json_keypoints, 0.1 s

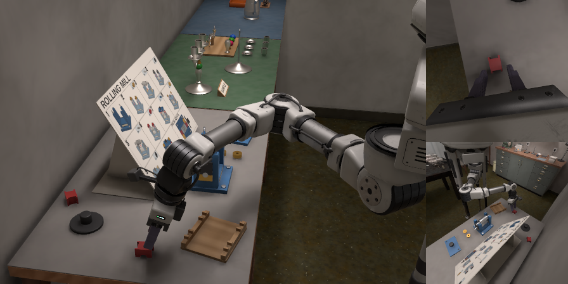R 711 172 51, 32 11 -94, 34 -94 1, 43. Base. Camera 227 910 788, 36 -79 -49, -91 -42 1
{"arm": {"points": [672.6, 158.7, 163.9, 700.2, 201.5, 50.8, 721.7, 142.2, 51.2]}, "base": [0.0, 0.0, 0.000]}

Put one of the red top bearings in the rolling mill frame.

{"arm": {"points": [671.8, 160.9, 160.8, 700.0, 204.3, 48.0, 721.0, 144.9, 48.0]}, "base": [0.1, -0.1, 0.000]}
